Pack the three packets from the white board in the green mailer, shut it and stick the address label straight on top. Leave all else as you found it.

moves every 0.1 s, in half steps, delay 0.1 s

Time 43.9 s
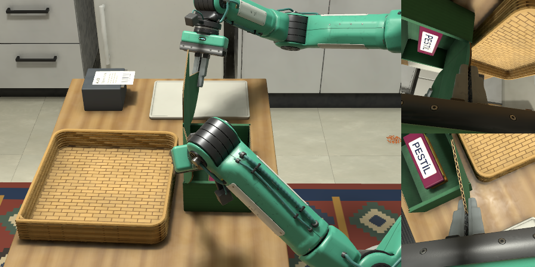C535 R497706602480584449407499536003e568710684 L495706518479574564405499470003e575717454

R521502492500532500500 L523500512500466500500
R519502491500532500500 L521500513500468500500
R519502491500534500500 L519500513500468500500
R516502489498534500500 L519500515500468500500
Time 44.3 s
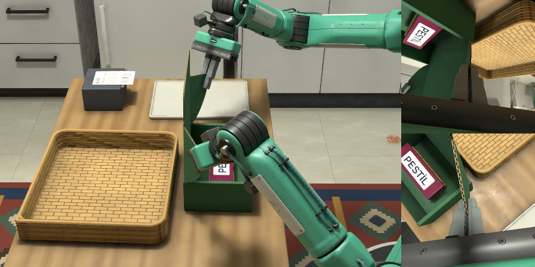C535 R501706600467583456419499559003e570711687 L499706520462573556416499446003e580720449

R516502489498532500500 L517500517500468500500
R516502487500532502500 L517500517500468500500
R516500485500532502500 L515500518500468500500
R514500485498532500500 L515500518502468500500
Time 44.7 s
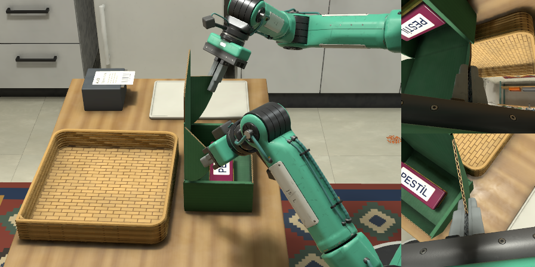C535 R504706597456583466437498578003e569711687 L502706522449573545433498426003e582721448

R511502484498532500500 L514500520502468500500
R511502484500532500500 L512500522500468500500
R511502484500532502500 L512500522500468500500
R511502482498532502500 L512500522502468502500
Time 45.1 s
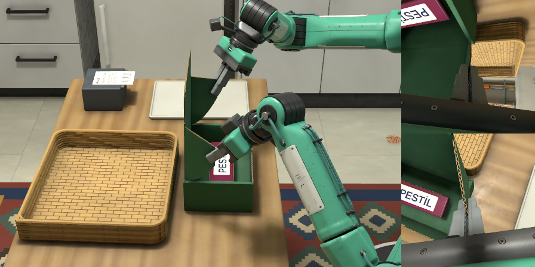C535 R506706594448583478459499591003e567710683 L505706526439573531454499411003e580721450

R511502482499532504500 L512502522503468504500
R511504480499532506500e470484448 L512504522501468506500e497506507
R511506482497530509500e471468454 L512506522501468508500
R511506482498530511500e473460462 L512508522503470508500
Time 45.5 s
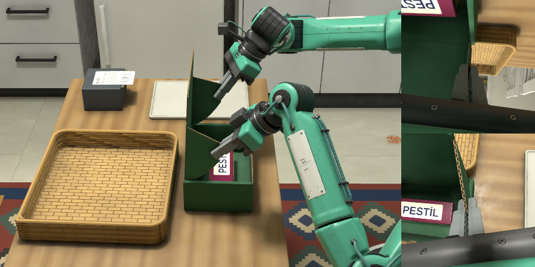C535 R508707589441580491484499599003e563709676 L507706530430570514479499402003e576722456

R511508484498528513500e475460462 L512508522504472509500
R514514485497522519500e482470469 L515514518503478518500
R518520489499516527500e486472478 L519520515503484526500
R521524494499508531500e492476487 L522524508503492530507
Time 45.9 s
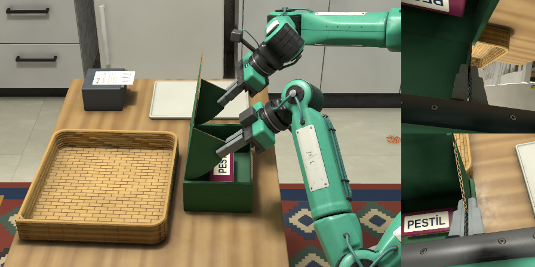C535 R511709586431572503504500600003e561702674 L510709533420561501499500400003e573725461

R520526498502500532500e495480493 L519526505502500532500
R518528501502498532500e495478493 L517528503500502533500
R516530499501498530500e492482487 L517528503499502531500
R510520500501498518500e489486484 L511518504499502518500
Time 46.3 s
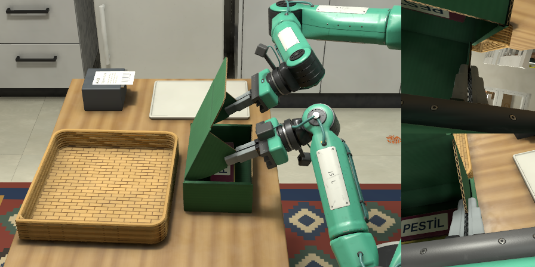C535 R515714585415553505507501600003e561698677 L514714533408539500501503400003e581733457

L505508505
hold
R502504502500498498500
R502500502500500500500
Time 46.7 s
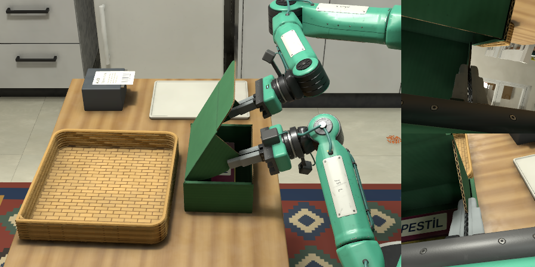C535 R515715585412548505507501600003e562696678 L514715533406534500501503400003e585736455

hold
hold
hold
R502500502500500500500
hold
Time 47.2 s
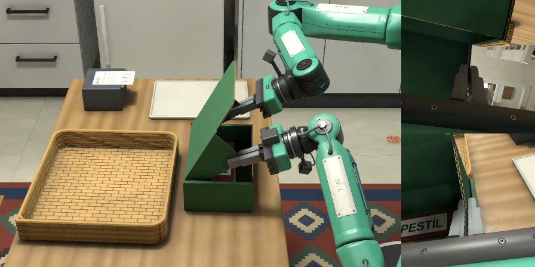C535 R515715585412548506508501600003e561696677 L514715534406534500501503400003e585736455

hold
hold
R502500502500498500518
hold
hold
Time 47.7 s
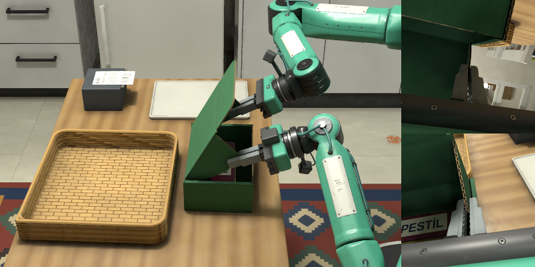C535 R516715585412548506508501600017e561696677 L514715534406534501500503400003e585736455

hold
hold
R519490505500496500500e489466486
R550470507500494498500e490422488
R553462515501488496503e501416504
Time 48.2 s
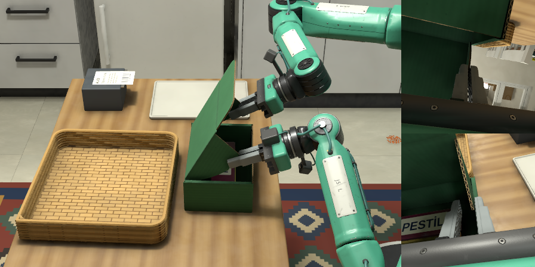C535 R517714585412548505506501600021e561693678 L514715534406534501500503400003e585736455

R530470521505476493505e517444527
R508480531508468490500
R498480535508466490500
R496480533506466489500
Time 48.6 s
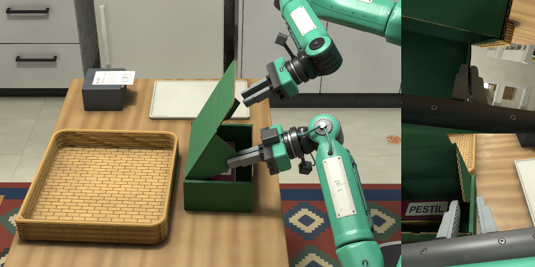C535 R524707589415552492490498599026e568681689 L514715534406534501500503400003e584737455

R495482527506466491504
R492482524506466491500
R489482520506466491508e522478520
R483478519506466491500
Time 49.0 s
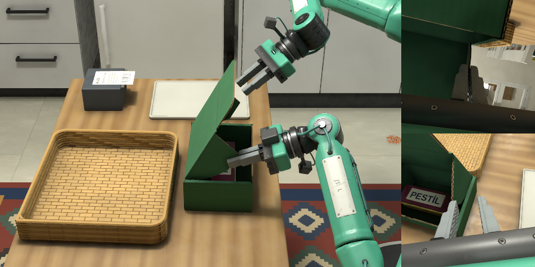C535 R523703595423559474464494593030e579679704 L514715534406534501500503400003e584737455

R479476516506466491507
R472474513506464491500
R465472508506466491508
R460470503506466491500
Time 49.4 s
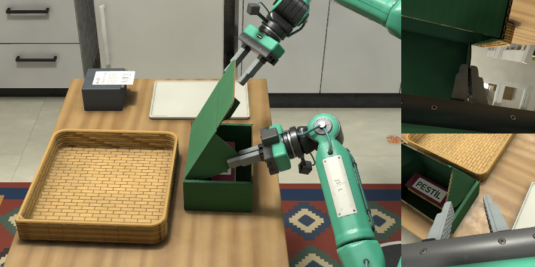C535 R518697598437565459440493580045e586676710 L514715534406534501500503400003e585736455

R459470497508464490507
R459472495508464490500
R462474495507466493508
R466476490507466493500
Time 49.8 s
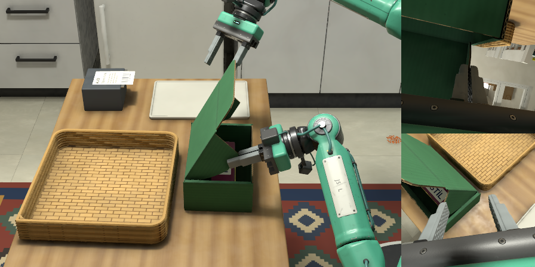C535 R508690597454572448421494561060e581674705 L514715534406534501500502400003e585736455

R471478485506466491505
R476480470506466491500 L501502504498500500500
R479478451507466493504
R486480431507468493500
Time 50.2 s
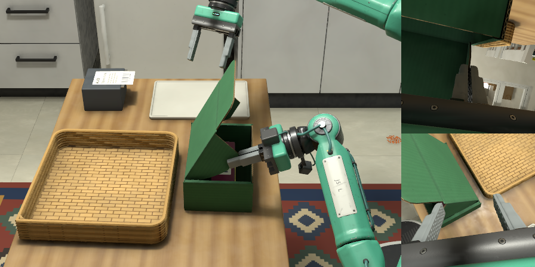C535 R501684593474577442408497538073e573672695 L514715534406534501500502400003e585736455

R495484414507470493503
R503488404507470493500
R509492401507470493500e451470373
R519498427503480495500
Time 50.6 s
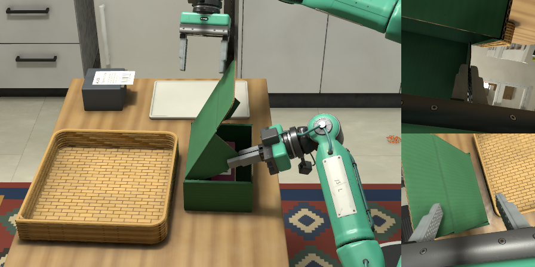C535 R500680574493582443401501515080e561669675 L514715534406534501500502400003e585736455

R535506469502492498500
R543516500
R541524505
R538532499 L500500500498498498507
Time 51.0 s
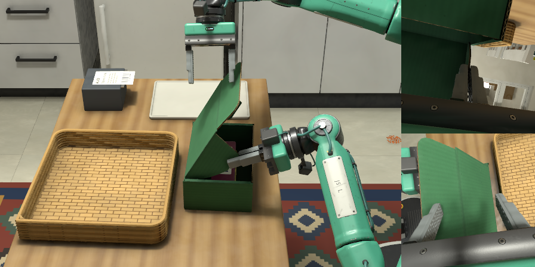C535 R506681564500583444400504505079e559667668 L514716534406534501499502400003e585736455

R532540498 L500498498498498498507
R524546500
R517548503500500500496
R509552504
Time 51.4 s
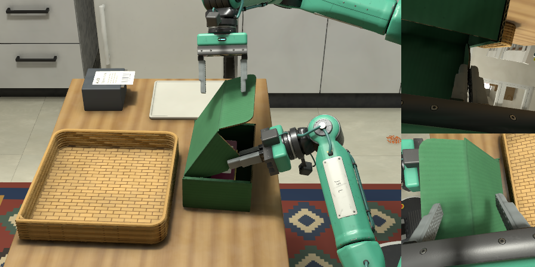C535 R512688564500583444400504505079e560671673 L515716534406534502499502400004e585736455

R500552502500500500493 L500496500
R496548503
R494540503500500502495
R494532503500500500500
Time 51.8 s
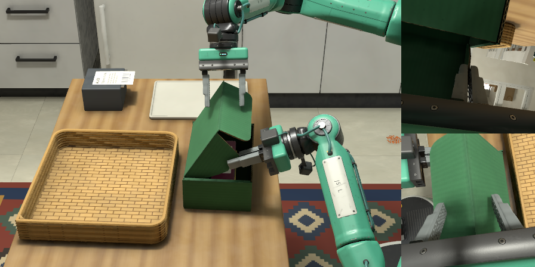C535 R512697564500583444400504505068e560676674 L514716534406535501499502400003e585736455

R493524505500500498496
R493524505
R493524505
hold
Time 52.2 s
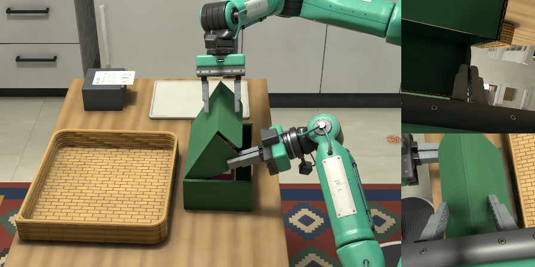C535 R510701564501582443400504505059e560678674 L514716534406535501500502400003e585736455

R498514502
hold
hold
L500498502498498502517
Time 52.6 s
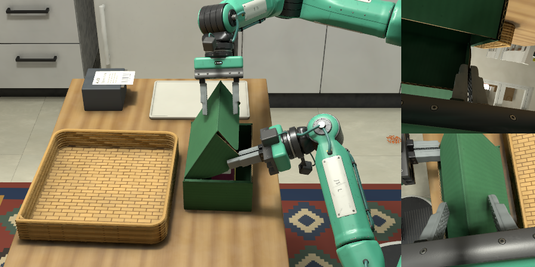C535 R510702564501583444400505505059e560679674 L514716534406535501500502400003e585736455

hold
hold
hold
R500508502500500498496
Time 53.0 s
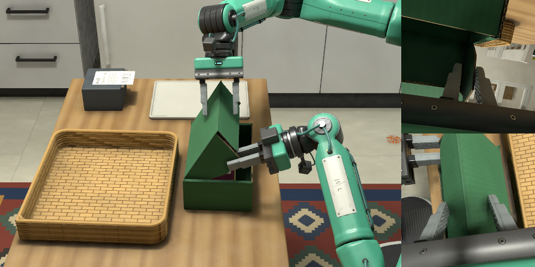C535 R510702564501583444400504505059e560679674 L514715534406534500500502400020e584736455

R499510504500502500500 L524492498
R497510507500502502500 L557478490500504498514
R503512506501502508500 L554472474497514494500
R509518504502502514500 L523474457494524491522
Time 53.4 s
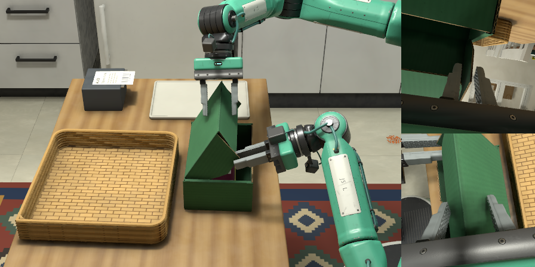C535 R509703564501583444400504505056e560679674 L520713532406535501499501400023e585736454

R515524503502502520500 L498478443496532489500e589432374
R519530505502502524500 L491478437496534489512e603420372
R521532504503500526500 L488476435494534489500
R519534505503500526503 L486478435494534487511
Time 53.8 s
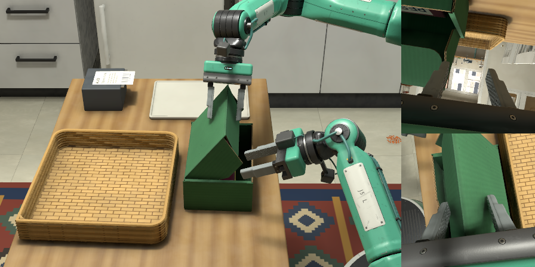C535 R512706564488582444401490506056e562679679 L522708520412542520478499403057e599723434

R517536505503500526500e500492498 L486478433496536487500
R515536505502500524500 L488478433496536487512
R513534504504500520500 L488478433494534487500
R509536504502500514505 L488480435494532489500
